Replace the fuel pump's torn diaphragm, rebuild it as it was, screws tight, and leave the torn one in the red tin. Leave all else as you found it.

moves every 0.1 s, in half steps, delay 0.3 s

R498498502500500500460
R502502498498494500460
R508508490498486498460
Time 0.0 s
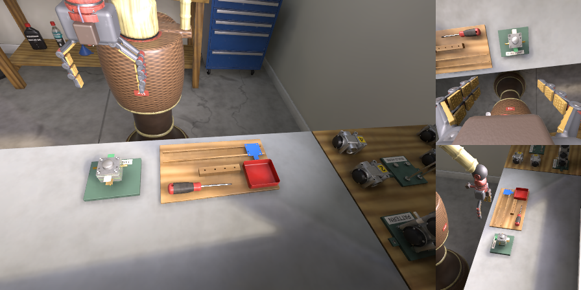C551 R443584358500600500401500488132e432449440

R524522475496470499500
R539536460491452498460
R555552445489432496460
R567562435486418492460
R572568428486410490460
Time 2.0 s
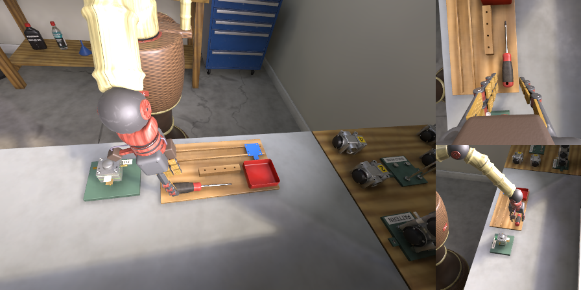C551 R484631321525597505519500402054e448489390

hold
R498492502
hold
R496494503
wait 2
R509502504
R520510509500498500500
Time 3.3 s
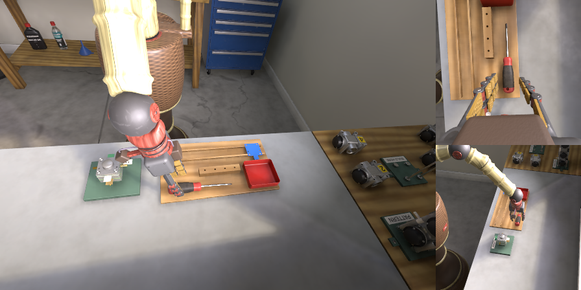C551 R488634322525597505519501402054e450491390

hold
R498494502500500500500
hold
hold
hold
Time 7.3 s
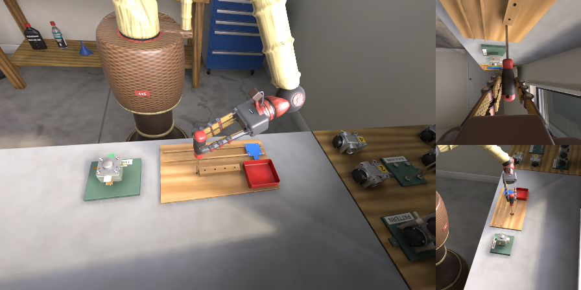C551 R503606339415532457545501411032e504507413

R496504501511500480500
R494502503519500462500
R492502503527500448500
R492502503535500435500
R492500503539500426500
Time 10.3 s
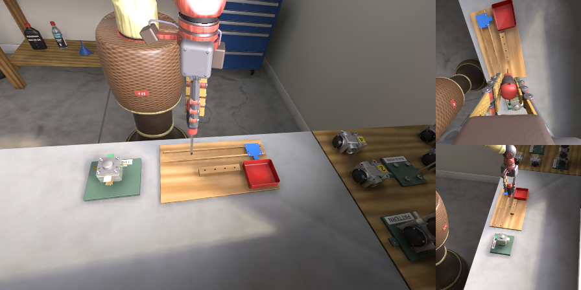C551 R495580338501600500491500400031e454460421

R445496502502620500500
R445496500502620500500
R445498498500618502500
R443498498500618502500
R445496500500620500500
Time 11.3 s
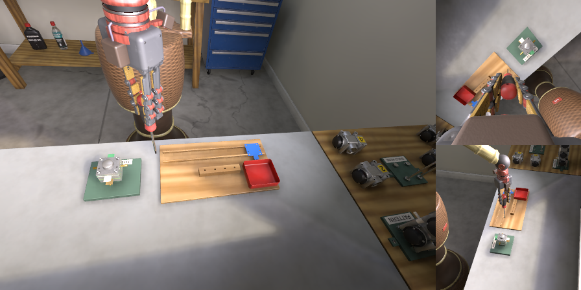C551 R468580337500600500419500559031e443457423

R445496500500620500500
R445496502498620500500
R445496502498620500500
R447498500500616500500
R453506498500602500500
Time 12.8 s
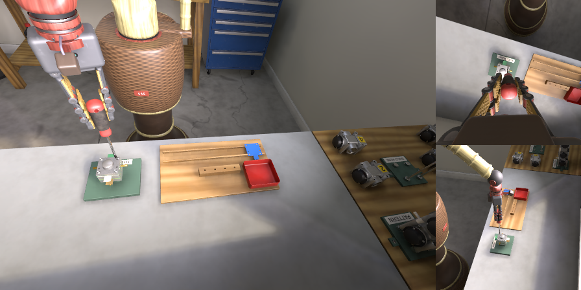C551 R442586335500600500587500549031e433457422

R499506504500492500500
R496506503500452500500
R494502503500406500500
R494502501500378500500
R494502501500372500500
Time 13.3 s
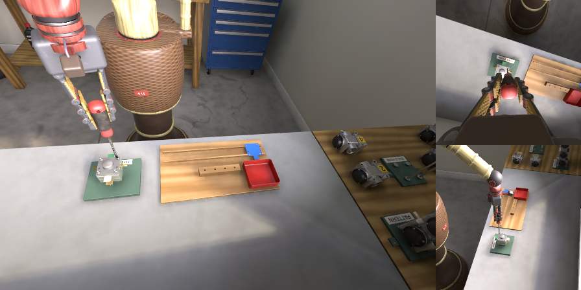C551 R442587336500600500584500554031e433457422

R496502499500372500500
R496502501500372500500
R498502500500372500500
R498500500500372500500
R498500500500372500500
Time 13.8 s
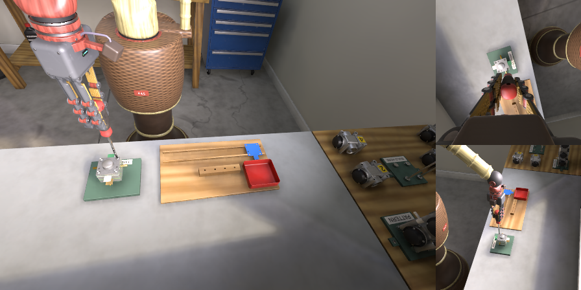C551 R441587336500600500495500600031e433458422

R498500500500372500500
R500500500502372500500
R500500500502372500500
R500500500502374500500
R500500502502374500500
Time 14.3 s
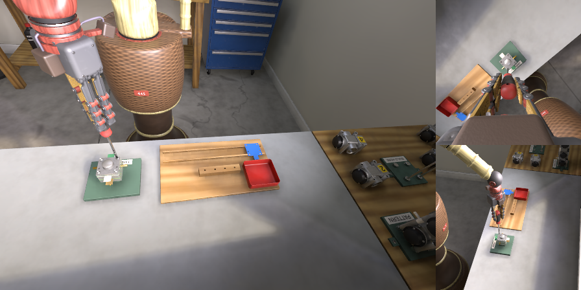C551 R441587335500600499408500539031e433458422

R502500502502372502500
R503500504500372502500
R503500504500372502500
R501500504502374502500
R501500504502374502500
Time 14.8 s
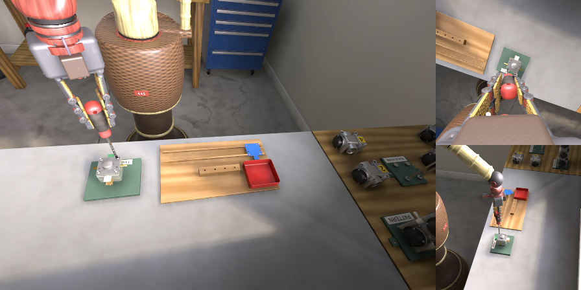C551 R442587334500600499425500434031e433458421

R499500506502372502500
R499500506500372502500
R497500507500380502500
R499494504500422502500
R499488504
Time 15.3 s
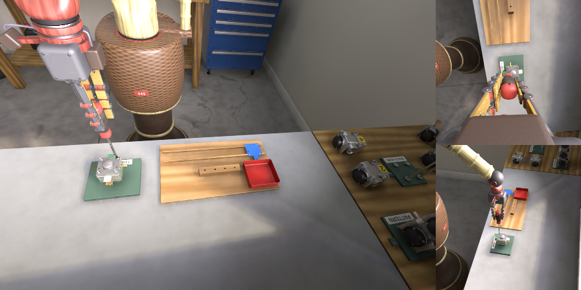C551 R443587335500600500527500404031e433458421

hold
R498490502500500500500
hold
hold
R496496501500550500500
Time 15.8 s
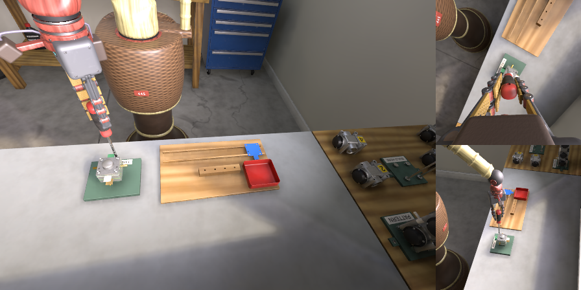C551 R443586335500600500566500425031e433458422

R496496499500600498500
R495496497500624498500
R493496497502626498500
R493496497502626500500
R492498499502626500500
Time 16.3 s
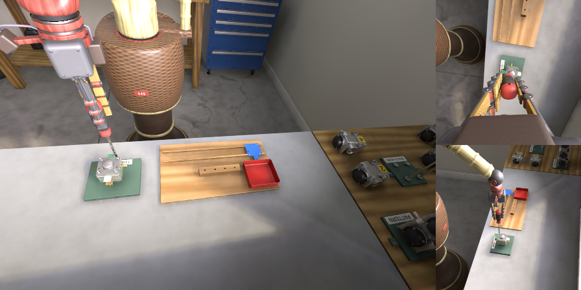C551 R443586335500600500538500408031e433458422

R492498501502626500500
R492498503500626500500
R494496503500626500500
R494496503502626500500
R494496503502628500500
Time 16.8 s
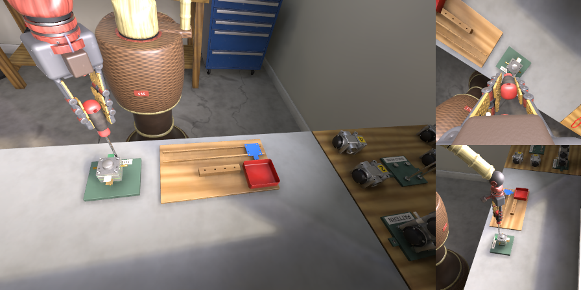C551 R442586334501600501426501433031e433458421

R493496505502628500500
R495496507502626500500
R497496507502626500500
R497496505502626500500
R497496505502626502500
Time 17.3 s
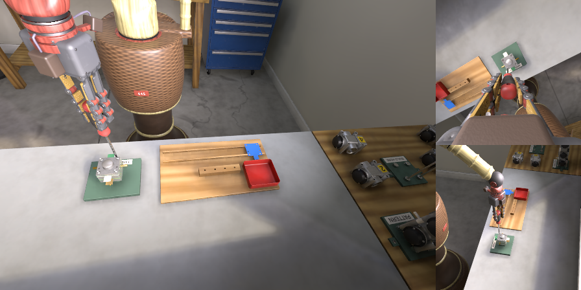C551 R441586334501600501407500537031e432458421

R499496506502626502500
R501496506502628502500
R501496504500628500500
R503496504500626500500
R502496502502626502500
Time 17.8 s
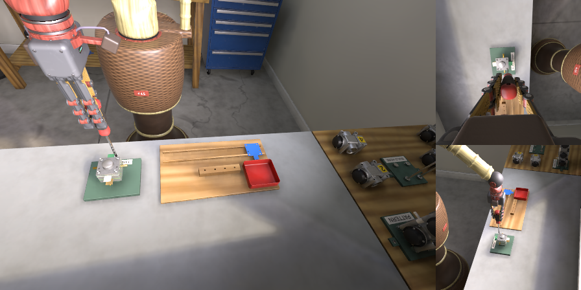C551 R441586335501600502492498600031e432458421

R502496502504618501500
R500496500502578500500
R498498502500532500500
hold
hold
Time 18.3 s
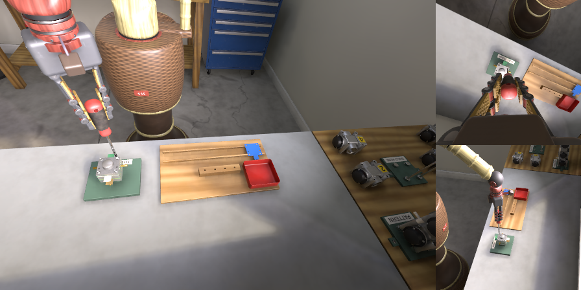C551 R442586335502600502584497555031e432458421

R500502502
R500508502500492500500
R498508500500452500500
R498502500500406500500
R498500500500378500500
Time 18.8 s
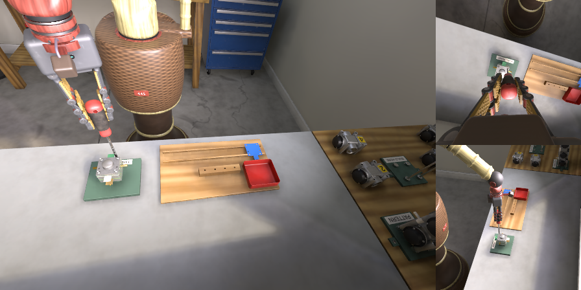C551 R442587336502600502587498550031e432458421

R500500500500372500500
R500500500500372500500
R502500500500372500500
R502500502500372500500
R500500502500372498500
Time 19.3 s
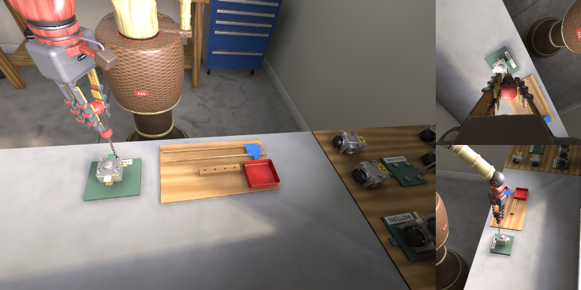C551 R442587335499600503518497598031e433459420

R501500504500372498500
R501500504500372498500
R501500504500370500500
R501500504502370500500
R501500504502372500500
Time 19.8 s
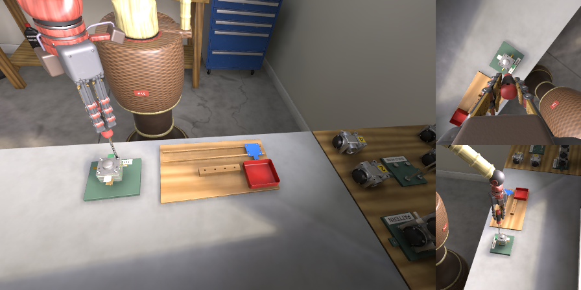C551 R442587335497600500419497559031e434459421

R499500504502372500500
R499500506500372500500
R497500507500372500500
R497500507500372500500
R497500505502372500500
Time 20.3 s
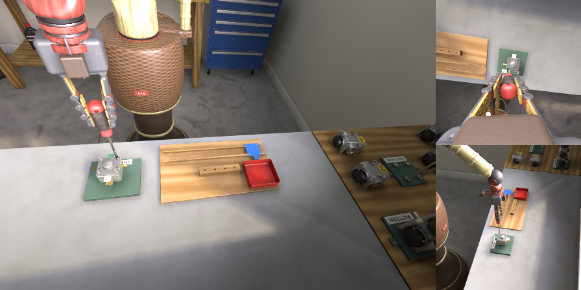C551 R443587335498600498412497453031e434458422

R497500505502372502500
R497500505500374502500
R495500505500374502500
R495500505500380500500
R496494503500422500500
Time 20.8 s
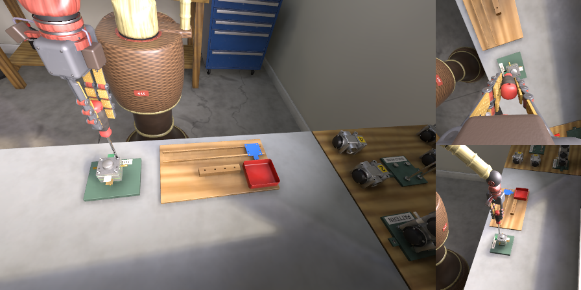C551 R443587335501600497493497400031e433457423

R501488504500476502500
R503488504500544502500
R502490502500596500500
R500496500500622498500
R498496500500626498500
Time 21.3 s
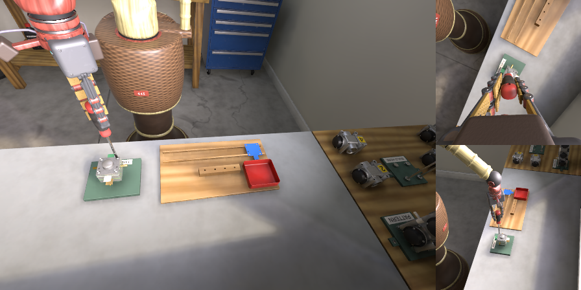C551 R443586336502600499563498422031e432457423

R498496500500626500500
R498496498500626500500
R500496498500626500500
R498496498500626498500
R496496501500626498500
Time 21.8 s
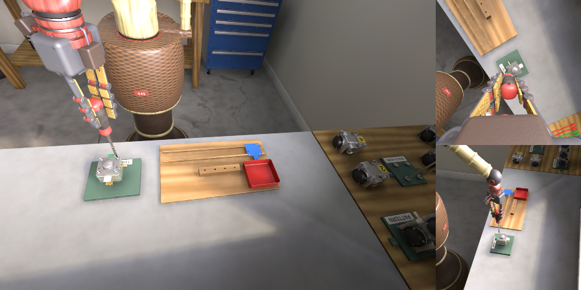C551 R443586335500600497463497407031e433457424

R496496501500628498500
R496496501500628500500
R496496499500628500500
R494498501500626500500
R494498503500626498500
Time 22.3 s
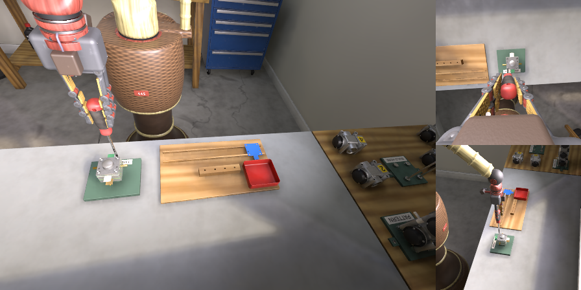C551 R443586335498600499400498493031e434458423

R494496503500626498500
R494496503500628498500
R494496503500628500500
R497496505500626500500
R497496505500626500500
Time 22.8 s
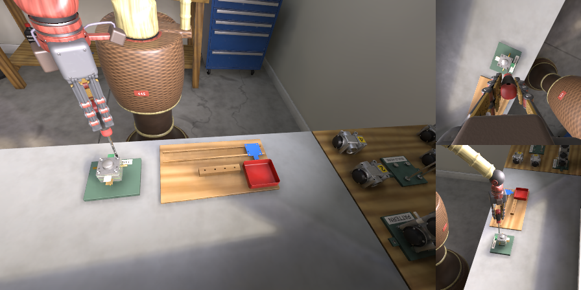C551 R442586335498600502441497580031e433458421

R497496505500626500500
R499496504500626500500
R499496506500618500500
R499496504498578500500
R498496502498532500500
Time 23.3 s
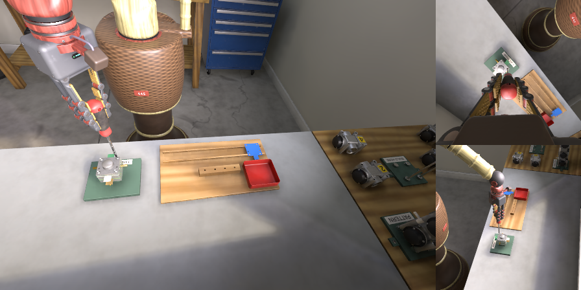C551 R442586335501600503556497583031e433459421

hold
R498498502
hold
hold
R498502502
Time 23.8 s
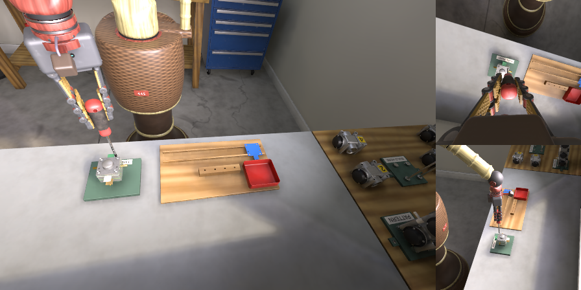C551 R442586336501600502587498549031e432458422

R500508502500492498500
R500508500500452500500
R500502498500406500500
R500500500500380500500
R500500500500372500500
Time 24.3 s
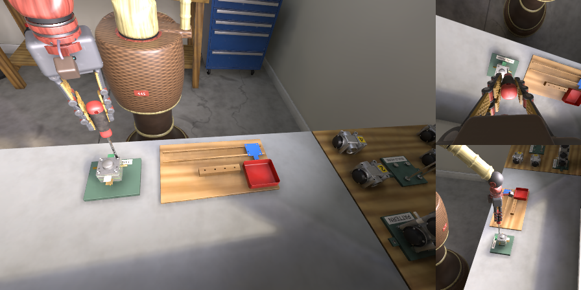C551 R442587335502600502584498554031e432459421

R500500502500372500500
R500500502500372498500
R500500502500372498500
R501500504500372498500
R503500504500372498500
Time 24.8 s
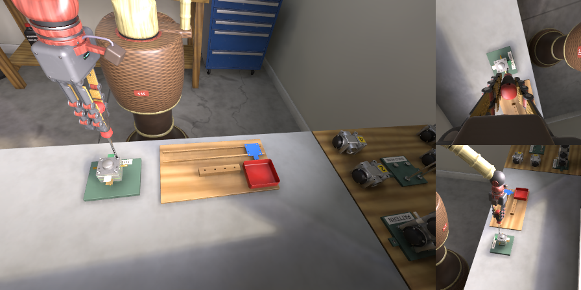C551 R442587335498600503506497600031e434459420

R501500504500372500500
R501500504502372500500
R501500504502374500500
R499500506502374500500
R499500506502372498500
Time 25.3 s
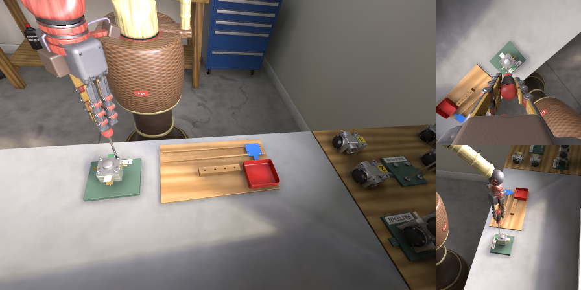C551 R443587335496600499408497539031e434459421

R497500507502372498500
R499500506502372500500
R499500504502372500500
R497500505502372502500
R497500505502372500500
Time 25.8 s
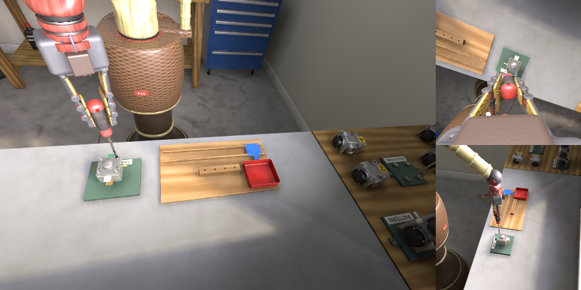C551 R443587335499600497424497435031e434458423

R495500505500372500500
R495500505500372500500
R496500503500382502500
R498494502500422502500
R501488504500476502500
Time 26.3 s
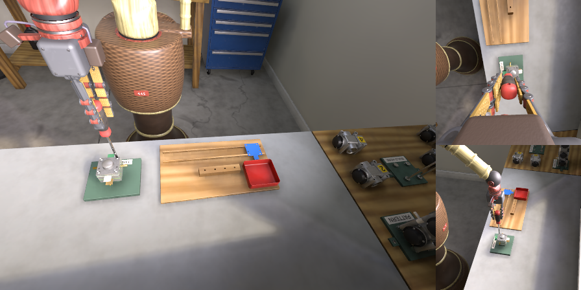C551 R442587336502600497526497404031e433457424

R501488504500544500500
R501490504500596500500
R500496502500620498500
R500496500500624498500
R498496498500626500500
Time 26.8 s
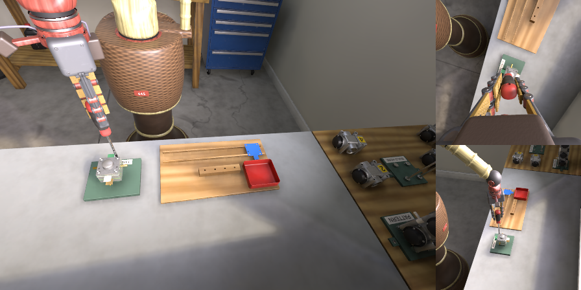C551 R443586336502600498548497412031e432457424

R498496498500628500500
R498498500500628500500
R498496500500626498500
R498496500500626498500
R498496500500626498500
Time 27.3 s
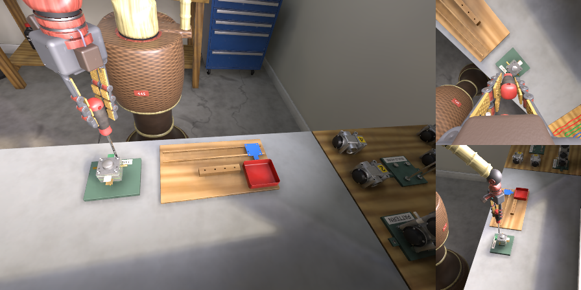C551 R443586335499600497443497418031e433457424

R496496501500626500500
R496496501500628498500
R496496501500628498500
R496498501500626498500
R496496501500626500500
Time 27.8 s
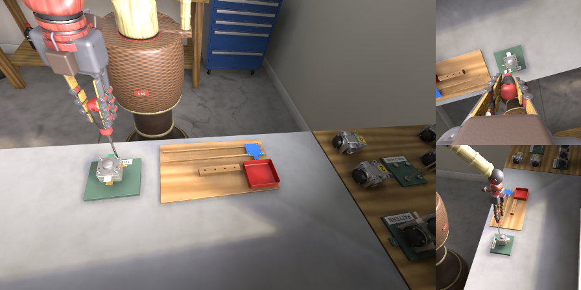C551 R443586335497600499401497515031e434458423

R494496503500628500500
R494496503500628498500
R495498505500626498500
R497496505500626498500
R497496505500626500500
